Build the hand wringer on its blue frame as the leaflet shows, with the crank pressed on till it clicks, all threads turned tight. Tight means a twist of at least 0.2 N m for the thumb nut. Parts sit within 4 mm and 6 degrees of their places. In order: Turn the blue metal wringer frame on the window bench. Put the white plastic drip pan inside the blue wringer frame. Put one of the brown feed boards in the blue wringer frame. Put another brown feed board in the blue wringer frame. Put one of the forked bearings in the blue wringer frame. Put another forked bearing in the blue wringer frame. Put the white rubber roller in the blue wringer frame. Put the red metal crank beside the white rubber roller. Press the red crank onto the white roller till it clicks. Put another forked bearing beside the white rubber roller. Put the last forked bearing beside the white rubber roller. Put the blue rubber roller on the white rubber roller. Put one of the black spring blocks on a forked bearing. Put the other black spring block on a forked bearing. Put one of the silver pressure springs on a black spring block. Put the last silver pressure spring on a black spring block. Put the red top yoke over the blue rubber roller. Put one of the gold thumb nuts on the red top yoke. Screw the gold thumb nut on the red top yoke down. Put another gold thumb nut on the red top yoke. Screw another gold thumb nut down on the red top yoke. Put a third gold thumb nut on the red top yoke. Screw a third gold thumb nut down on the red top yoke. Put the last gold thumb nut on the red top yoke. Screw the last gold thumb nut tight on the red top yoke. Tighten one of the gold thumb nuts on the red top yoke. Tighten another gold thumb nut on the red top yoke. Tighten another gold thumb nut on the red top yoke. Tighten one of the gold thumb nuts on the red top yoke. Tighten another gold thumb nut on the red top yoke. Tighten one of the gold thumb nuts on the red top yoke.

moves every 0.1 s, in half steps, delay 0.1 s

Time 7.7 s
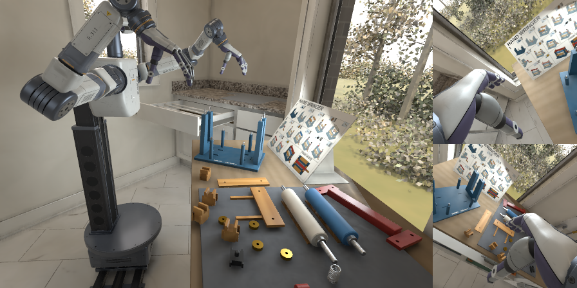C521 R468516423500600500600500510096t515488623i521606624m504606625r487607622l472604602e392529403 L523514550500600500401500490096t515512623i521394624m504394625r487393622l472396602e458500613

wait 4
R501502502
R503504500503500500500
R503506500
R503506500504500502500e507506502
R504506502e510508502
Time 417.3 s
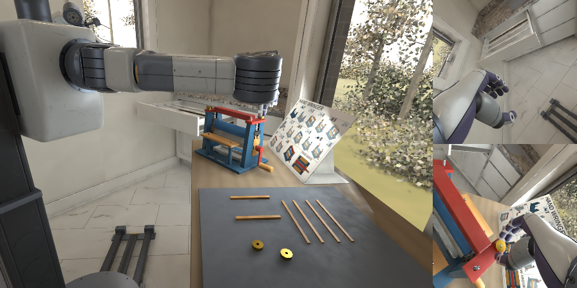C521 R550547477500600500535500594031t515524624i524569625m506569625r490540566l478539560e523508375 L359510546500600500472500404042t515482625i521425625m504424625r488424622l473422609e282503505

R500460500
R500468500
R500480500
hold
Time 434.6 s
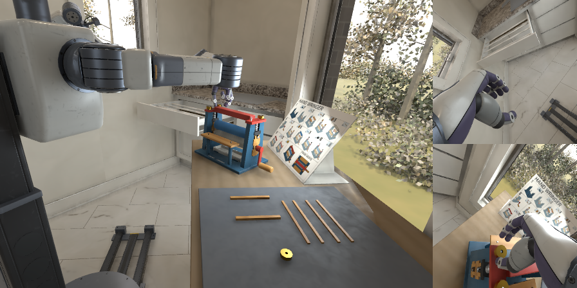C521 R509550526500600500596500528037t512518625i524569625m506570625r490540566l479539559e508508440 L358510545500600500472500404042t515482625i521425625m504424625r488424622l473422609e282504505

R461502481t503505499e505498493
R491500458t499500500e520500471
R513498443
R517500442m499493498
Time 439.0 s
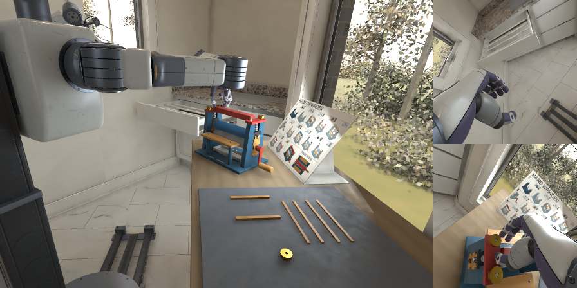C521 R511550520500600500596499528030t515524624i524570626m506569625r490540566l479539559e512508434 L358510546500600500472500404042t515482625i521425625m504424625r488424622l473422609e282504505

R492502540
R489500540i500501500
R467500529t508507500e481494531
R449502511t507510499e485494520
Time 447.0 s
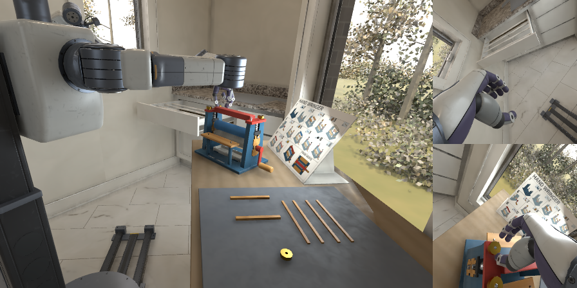C521 R511550522500600500596500528034t511520624i524569625m506569625r490540566l479539559e511508436 L358510546500600500472500404042t515482625i521425625m504424625r488424622l473422609e282504505

R480500535t507506500
R451500522t510510500
R449502498t509511499
R479502471t501502500
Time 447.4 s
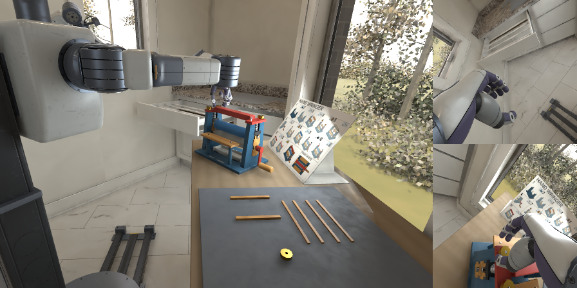C521 R505550527500600500596500528030t516524624i524569626m506570625r490540566l479539559e507509441 L358510546499600500472500404042t515482625i521425625m504424625r488424622l473422609e282504505

R508498450t498499500
R513500437m500495499e533496449
R520500455m500492499
R542500491t499499500
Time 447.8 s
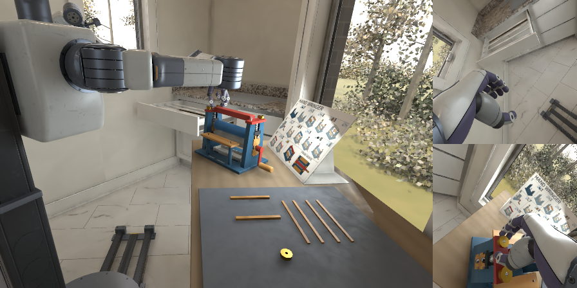C521 R505550519501600501596499528034t515525624i525576626m506571625r490540566l479539559e512508434 L359510546499600500472500404042t515482625i521425625m504424625r488424622l473422609e282504505

R538500521i499494499m500499500
R507500533i500499499m500501500
R478502526
R476500515i500501500
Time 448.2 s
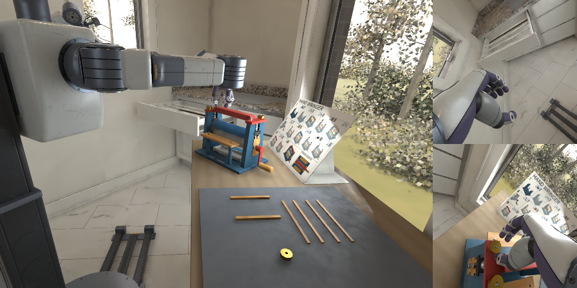C521 R509551522500600500596500528031t513523624i524569625m507569625r490540566l479539559e511508436 L359510546499600500472500404042t515482625i521425625m504424625r488424622l473422609e282504505

Rt502501500
hold
R502500499
hold
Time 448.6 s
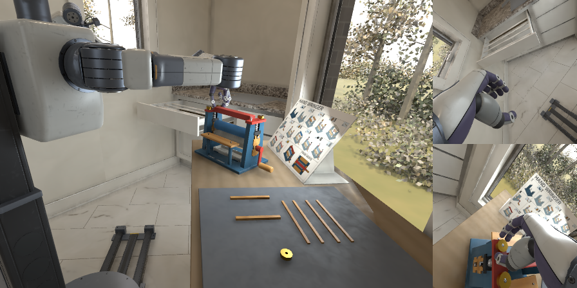C521 R507550523501600500596499528031t515524624i524570625m507569625r490540566l479539559e510508437 L358510546500600500472500404042t515482625i521425625m504424625r488424622l473422609e282504505

hold
R500488500
R500476500
R500462500
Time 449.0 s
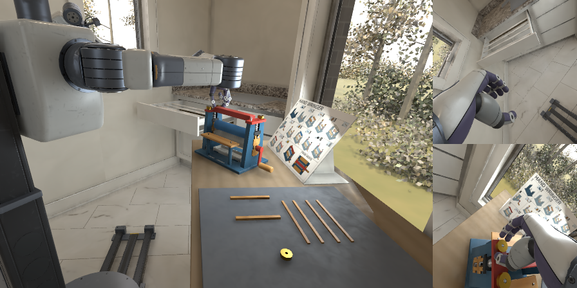C521 R507549523501600500596499528031t515524624i524570625m507569625r490540566l479539559e510508437 L358510546500600500472500404042t515482625i521425625m504424625r488424622l473422609e282504505

R500460500
R500460500
R500468500
R500480500
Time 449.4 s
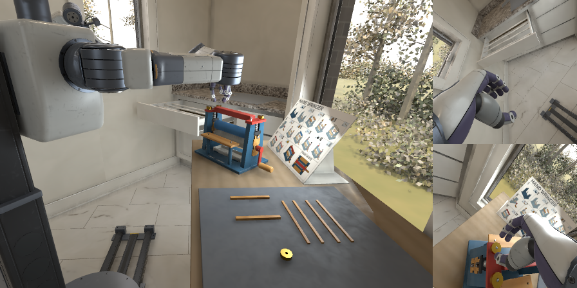C521 R507542523500600500596499528031t515524624i524570625m507569625r490540566l479539559e510505437 L358510546500600500472500404042t515482625i521425625m504424625r488424622l473422609e282504505

hold
hold
R500500500
hold
R499482496500498500500t500497500i500503500m500504500e502486496
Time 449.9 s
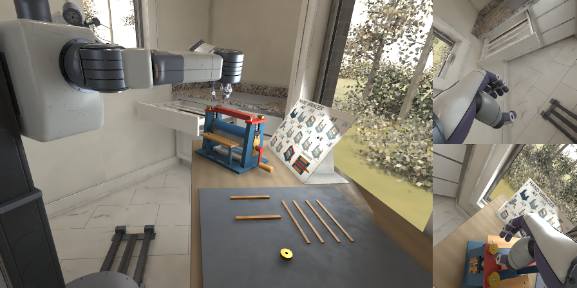C521 R507540523501600500596499528031t515524624i524570625m507569625r490540566l479539559e510504437 L358510546500600500472500404042t515482625i521425625m504424625r488424622l473422609e282504505

R503452487500496500500e505470488
R509438464500492500500
R517450429500484500500
R524482400500476500500
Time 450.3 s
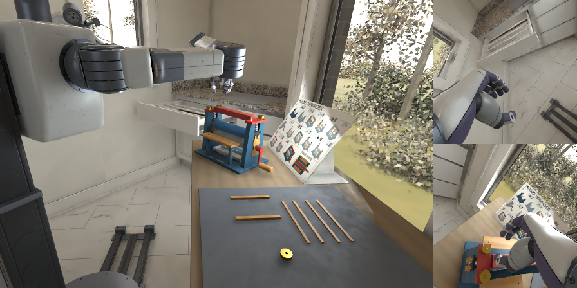C521 R508532517501600500594499533037t515521624i524573625m507573625r490540566l479539559e513500431 L358510546500600500472500404042t515482625i521425625m504424625r488424622l473422609e282504505

R528508386500472500500
R528528383498472501500
R527532385498472501500
R525534386498472501500e526516355
